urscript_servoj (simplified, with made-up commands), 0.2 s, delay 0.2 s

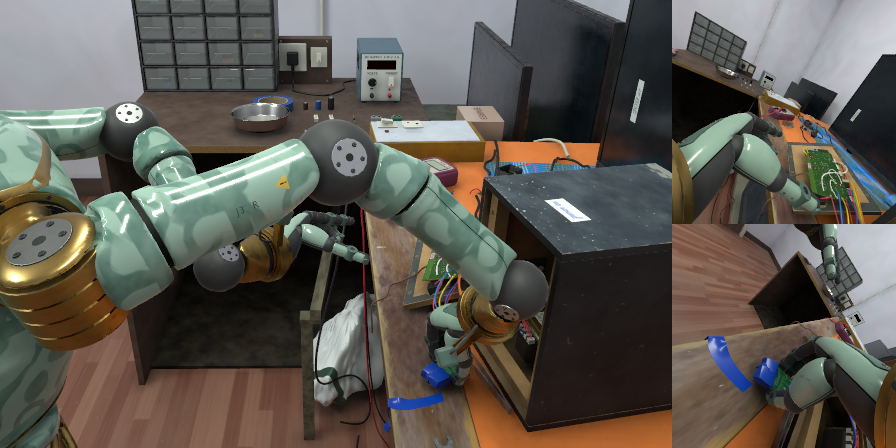R joints 108 13 -34 68 -103 69 40, 450 -290 11, 9 -3 -100, 40 92 1, 21, tips 12 22 104, 18 55 105, 4 56 105. L joints 91 -18 59 84 21 95 23, 470 -114 113, 78 -57 -26, -59 -81 -1, 61, tips 13 10 103, 13 -88 104, 5 -39 73. Torso joints 587. Camera -71 -603 517, 64 62 -47, 70 -72 0
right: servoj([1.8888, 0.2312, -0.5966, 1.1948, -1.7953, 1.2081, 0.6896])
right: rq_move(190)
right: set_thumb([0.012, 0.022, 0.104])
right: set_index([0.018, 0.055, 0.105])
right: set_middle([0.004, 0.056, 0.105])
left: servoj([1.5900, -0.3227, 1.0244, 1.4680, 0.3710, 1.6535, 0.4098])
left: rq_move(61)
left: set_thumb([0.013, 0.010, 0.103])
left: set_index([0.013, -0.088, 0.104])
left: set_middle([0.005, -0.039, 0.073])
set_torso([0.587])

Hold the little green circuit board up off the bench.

right: servoj([1.8833, 0.2324, -0.5943, 1.1900, -1.7942, 1.2070, 0.6910])
right: rq_move(236)
right: set_thumb([0.014, 0.039, 0.100])
right: set_index([0.017, 0.044, 0.101])
right: set_middle([0.004, 0.049, 0.103])
left: servoj([1.5897, -0.3235, 1.0244, 1.4661, 0.3710, 1.6523, 0.4090])
left: rq_move(80)
left: set_thumb([0.013, 0.007, 0.104])
left: set_index([0.013, -0.084, 0.105])
left: set_middle([0.005, -0.036, 0.062])
